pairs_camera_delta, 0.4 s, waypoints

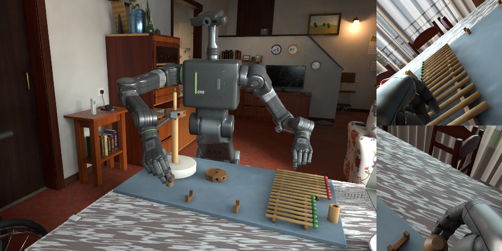R -66 170 899, 41 89 20, -5 24 -97, 30, tips 15 26 124, 24 71 126, 6 70 125, -10 40 60, -21 40 55. L 430 180 1084, -15 99 -8, 35 13 93, 8, tips 17 -31 107, 18 -63 108, 6 -43 74, -10 -40 66, -21 -39 60. Base. Camera 476, 1 -97 -24

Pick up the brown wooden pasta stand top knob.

R: position x=-38 y=-103 z=+28 rotation rx=-0.9 ry=-10.0 rz=-7.0 grip=-15 thumb thumb_x=+1 thumb_y=+11 thumb_z=-3 index index_x=-1 index_y=-5 index_z=-1 middle middle_x=+0 middle_y=-6 middle_z=-1 ring ring_x=+0 ring_y=+1 ring_z=-2 little little_x=+0 little_y=+1 little_z=-3 | L: position x=+0 y=+0 z=+0 grip=+1 thumb thumb_x=+0 thumb_y=+0 thumb_z=+0 index index_x=+0 index_y=+0 index_z=+0 middle middle_x=+0 middle_y=+0 middle_z=+0 ring ring_x=+0 ring_y=+0 ring_z=+0 little little_x=+0 little_y=-1 little_z=-1 | base forward=+0 left=-1 turn_left=+0.0
